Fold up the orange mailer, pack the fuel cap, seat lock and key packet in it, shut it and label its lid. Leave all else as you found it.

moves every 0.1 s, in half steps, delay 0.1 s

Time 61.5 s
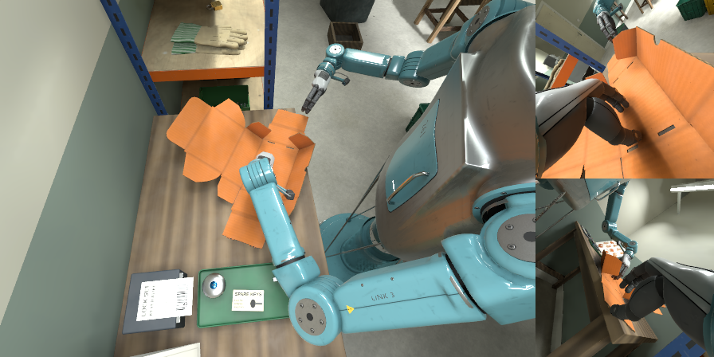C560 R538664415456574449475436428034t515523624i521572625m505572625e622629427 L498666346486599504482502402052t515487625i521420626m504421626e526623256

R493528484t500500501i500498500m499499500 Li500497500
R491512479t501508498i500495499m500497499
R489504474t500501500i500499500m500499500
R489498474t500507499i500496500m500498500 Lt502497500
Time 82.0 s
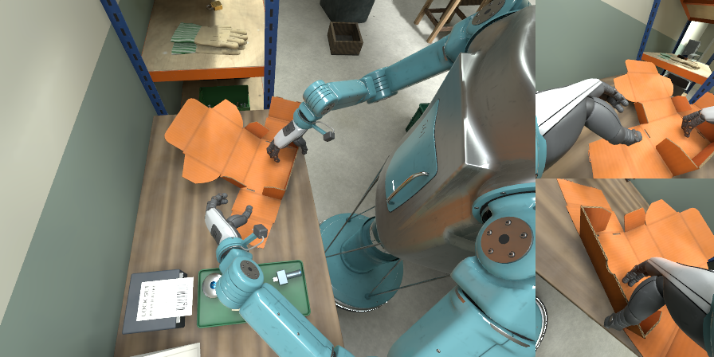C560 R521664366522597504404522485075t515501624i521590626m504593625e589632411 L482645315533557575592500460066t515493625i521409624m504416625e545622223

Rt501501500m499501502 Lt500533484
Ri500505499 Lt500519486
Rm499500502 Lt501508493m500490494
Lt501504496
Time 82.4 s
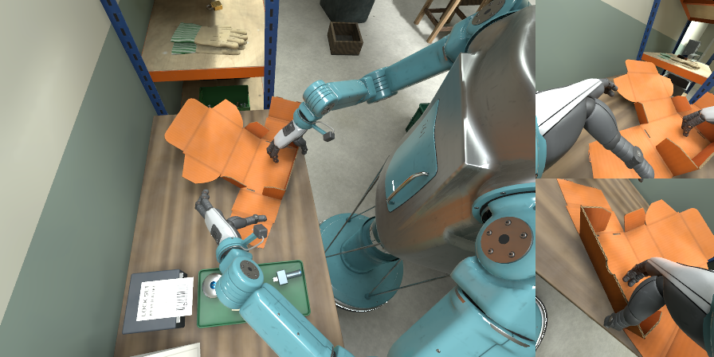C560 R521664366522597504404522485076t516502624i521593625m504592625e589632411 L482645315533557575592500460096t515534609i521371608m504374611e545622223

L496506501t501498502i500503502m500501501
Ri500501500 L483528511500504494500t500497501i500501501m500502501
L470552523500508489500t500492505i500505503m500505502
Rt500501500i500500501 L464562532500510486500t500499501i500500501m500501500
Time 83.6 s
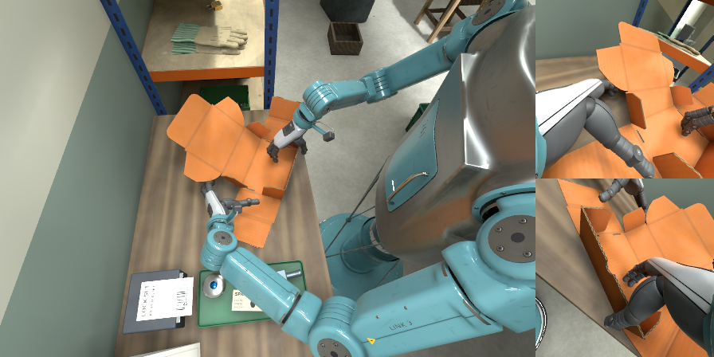C560 R521664366522598504404522485076t515502624i521594625m504592626e589632411 L480661334552550569584483449096t515532611i520375611m504374612e534627246

L534492507497498494500
Ri500497500 L538492494497494494500i501499500
Ri500497500 L537492492499494493500
L537490492499496493500
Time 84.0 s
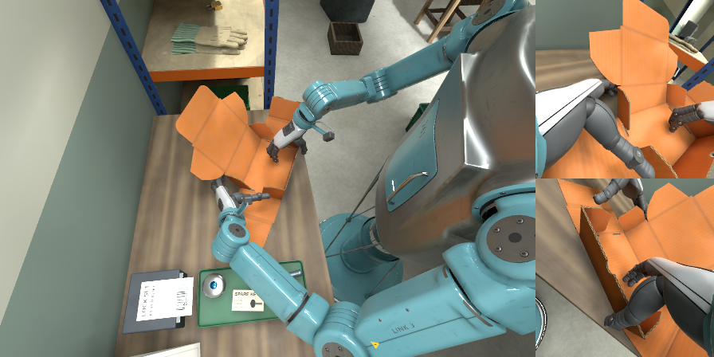C560 R521664366522598504404522485075t515502624i521593625m504592625e589632411 L487660336553549569584478451096t515533610i521374610m504374612e537628244

L537490492496494493500i500501500
L538490497496492493500
L535492499497490494500i500502501
L528494506496482496500
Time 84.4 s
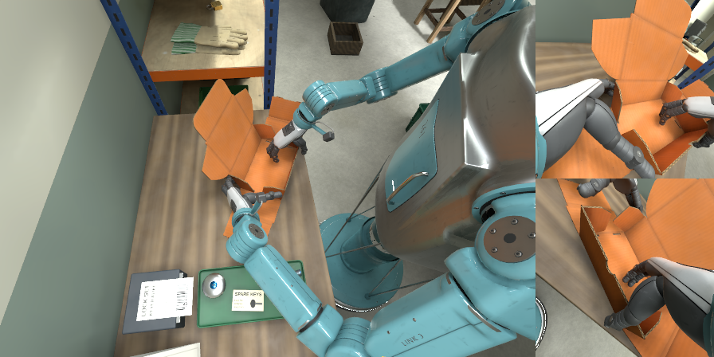C560 R521664366522597504404522485075t515502624i521591625m504592625e589632410 L495657335552548571586473456096t515533610i521373609m504374612e541628237

L521498516494474497500i500503502
Rm499502501 L516498523494468500500
Ri500500501 L514498523494468503500i500503502
L509500516497478506500i500503502e528520512
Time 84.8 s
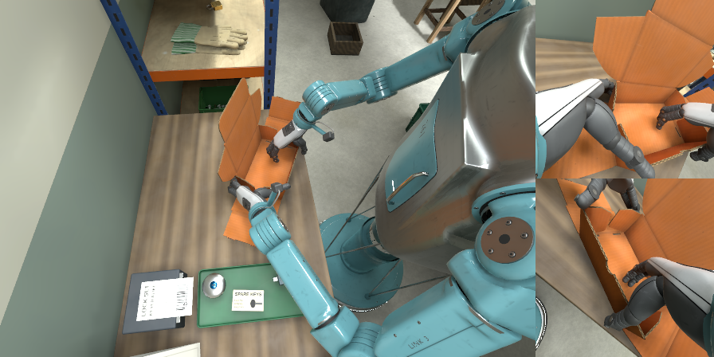C560 R521664366522597504404522485075t515502624i521591625m504592625e589632410 L499656338537550578592471475096t515533610i521373610m504372611e547631236

L505504509500492508500
Ri501500500 L503508506503500511500m500502501
L503510503504500513500
Ri501501500 L503510503501500513500i501503502m500502501
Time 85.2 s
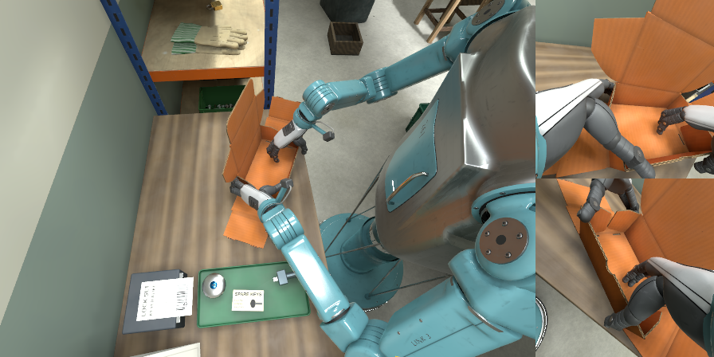C560 R521664366522597503404522485075t515502624i521591626m504592625e589632411 L500657339528552581596477482096t517534610i520374610m504373611e551634237

L503512503501500513500t497498501
hold
Lt493497502
L503512503498502504500i502502502m500499500
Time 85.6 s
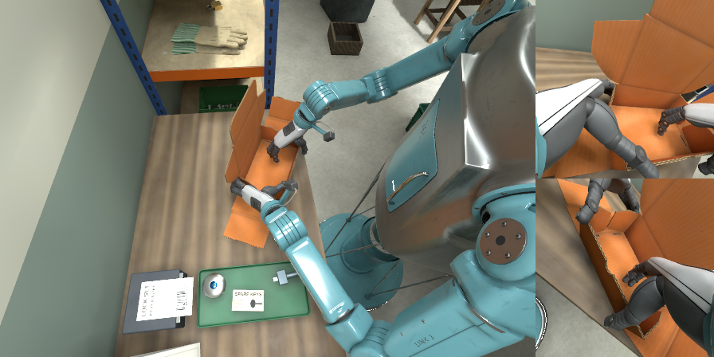C560 R521664366522598503404522485076t515502624i521591626m504593625e589632411 L500657339525552582597482482096t520535609i520375611m504374612e554634236

Ri501501500m500500501 Lt491496503
Lt490495503
Rm500500502 Lt489495503
R511508503502498490500 L500510503t493495503i500503502m500502501
R516484502502496490500 Lt495493504i500505503m500503501
R518458502500490492500 L497510503
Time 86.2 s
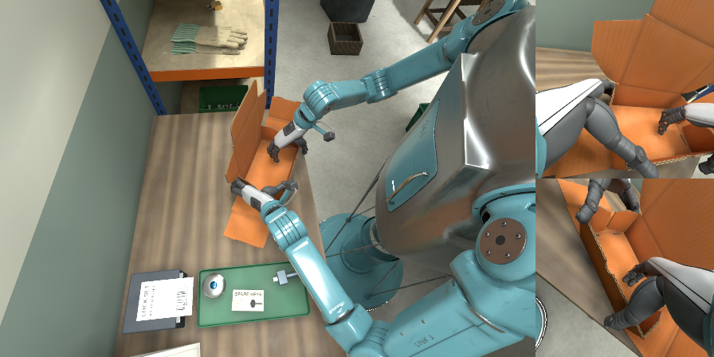C560 R521664366522598504404522485076t515501624i521592626m504593625e589632411 L500657339525552581597482482096t520535609i521374611m504373612e553634236

R511432503500486497500m500498499
R507422504500484500500i499500500 L497510500500500503500
R503420506500482500500
R500428511497478503500
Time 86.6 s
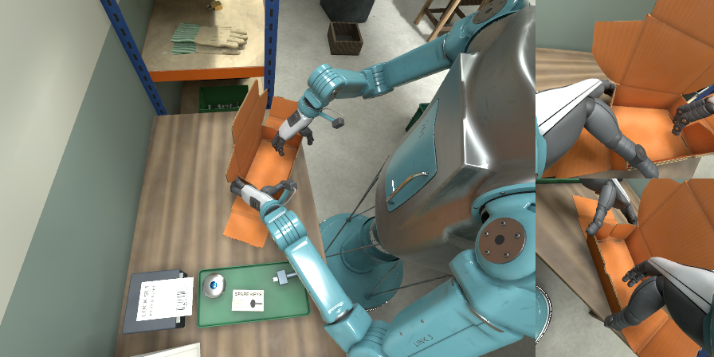C560 R524652367524597506406524476075t515502624i522592626m504592626e585629413 L499657339526552581596481482096t520534609i521377612m504376613e553634236

R495442521494472508500
R492456532491466514500
R488464539490462515500
R486466543488460517500
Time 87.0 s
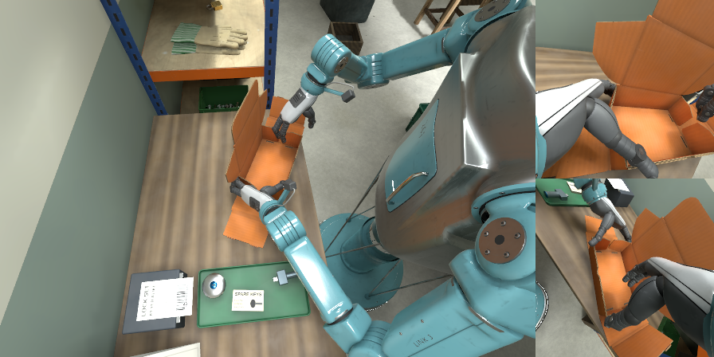C560 R523639371516598507411518457075t515502624i521592626m504592626e583624418 L499657339526552581596481482096t520533610i521377613m504376613e553634236

R486468543487460518500
R486468543487460518500
R486468543488460517500
R489476535491470514500
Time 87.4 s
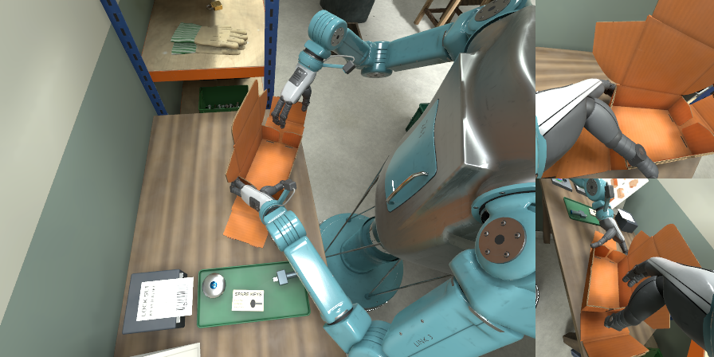C560 R520632380503600500426502432075t515502624i521592626m504592626e588620427 L499657339526552581596481482096t520533610i521377613m504376613e553634236

R492488518496486507500
R497498506499496501500
hold
R500502500
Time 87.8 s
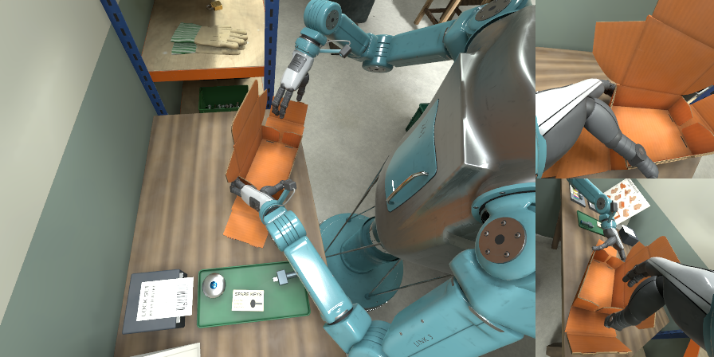C560 R518628384496600496437495423075t515502624i521592626m504592626e589618429 L499657339526552581596481482096t520533610i521377613m504376613e553634236

hold
hold
R500502500
hold
R500502500
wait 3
R502504526493486510500t500506500i500495500m500495500
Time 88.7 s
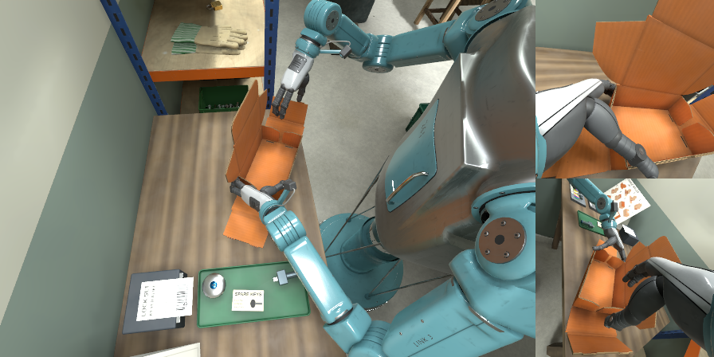C560 R518628384497600496437495423075t515502624i521592626m504592626e589618429 L499657339526552581596481482096t520533610i521377613m504376613e553634236

R506508552487470521500t500511500i500490500m500489500
R508510567484464526500t500512500i500489500m500488500
R508510564482466525500t500510500i500489500m500490500
R510514565482470522500t501508500i500495500m500497499
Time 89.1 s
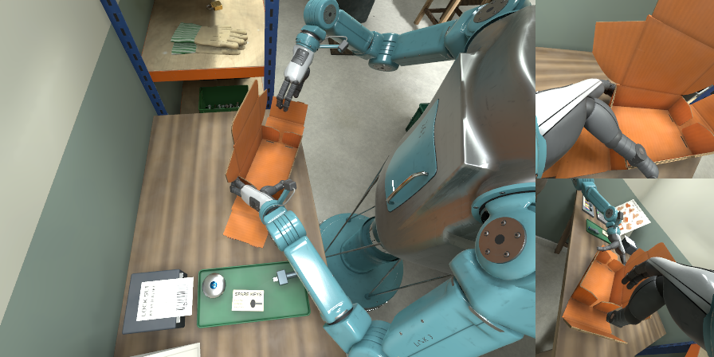C560 R519629392486598487452482414058t515511624i521584626m504583626e596619433 L499657339526552581596481482096t521533610i521377613m504376613e553634236

R512520571481476521500t500499500i500499500m500498500
R518530577481486515500t500499500i500499500m500499500
R523540577480494511500t500512498i500490498m500494499
R522550570481498507500t500502500i500498500m500499500
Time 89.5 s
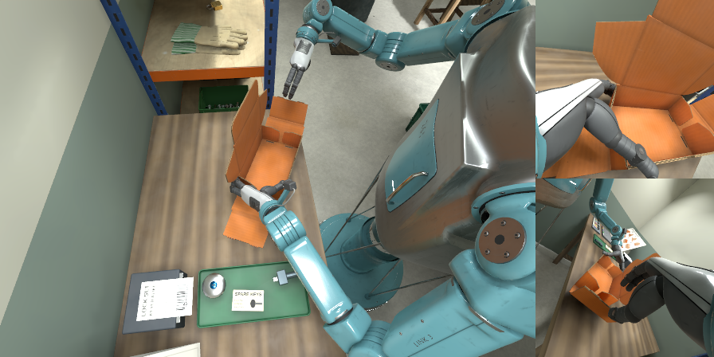C560 R521632404477593472470465411048t515515624i521579626m504579625e603619435 L499657339526552581596481482096t521533610i521377613m504376613e553634236

R518558554486500505500t500508499i500495499m500497499
R509570530t500495501i500504501m500502501
R501574507m500501500
R491546476
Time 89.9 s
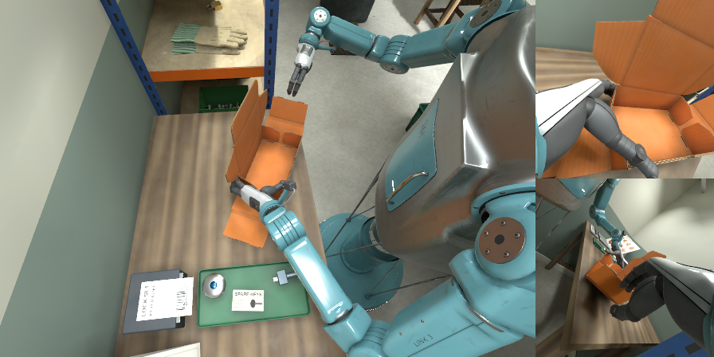C560 R525645417472587460473453416038t515521624i521574625m504575625e606622433 L499657339526552581596481482096t521533610i521377613m504376613e553634236

R483510450t500498500
R479488437
R478486436
R478488436
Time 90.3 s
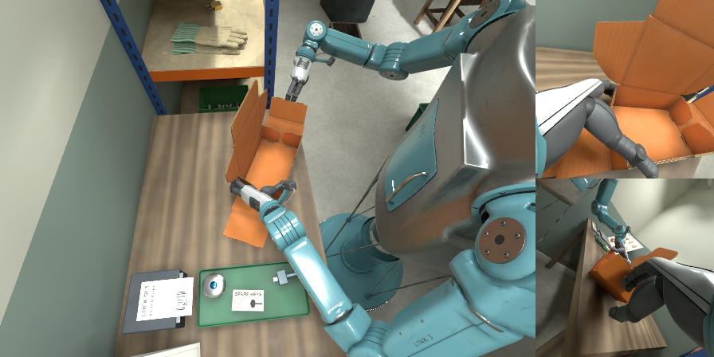C560 R522650409472588460473453416045t515517625i521577626m504576625e605625430 L499657339526552581596481482096t521533610i521377613m504376613e553634236

R478490436
R478492436
R478494436
R479502440
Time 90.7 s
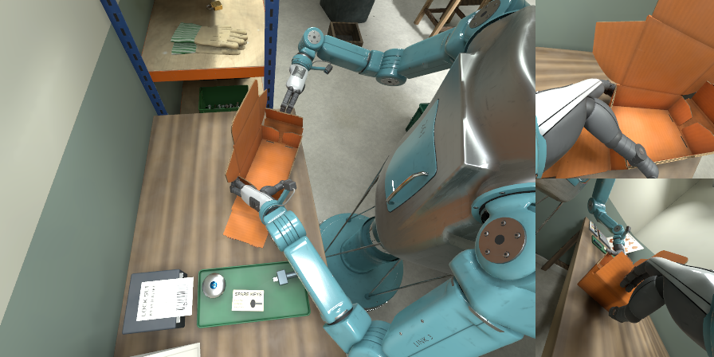C560 R518647395473588461473454416045t515517624i521576626m504576625e603628426 L499657339526552581596481482096t521533610i521377613m504376613e553634236

R480510444
R484518451506502503500i501501500
R488522459514506509500
R492526469522510515500
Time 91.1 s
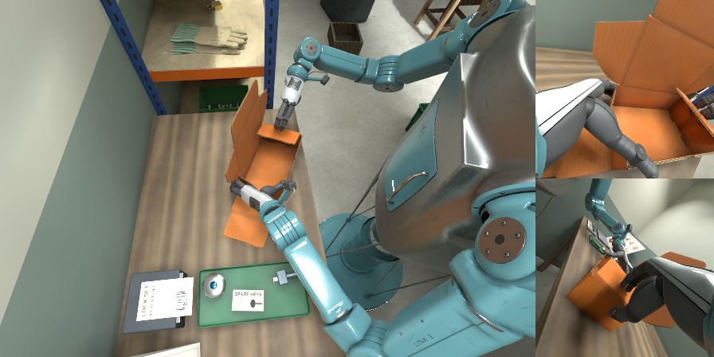C560 R514649384472588462473454415044t515517624i521575625m504577625e600630421 L499657339526552581596481482096t521533610i521377613m504376613e553634236

R493526479529510519500
R493520487532510519500i500501500
R492516491532508519500
R493514493531508518500
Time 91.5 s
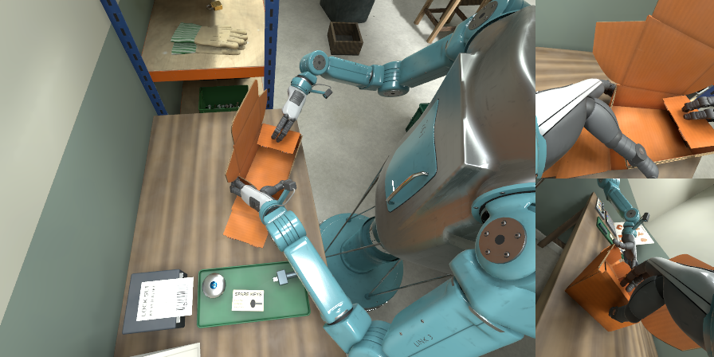C560 R512653379459589481472468410045t515517624i522578625m504577625e604633419 L499657339526552581596481482096t521533610i521377613m504376613e553634236

R492514494529508516500i500499500
R494508497520506512500i500498500
R497504500
Ri500498500
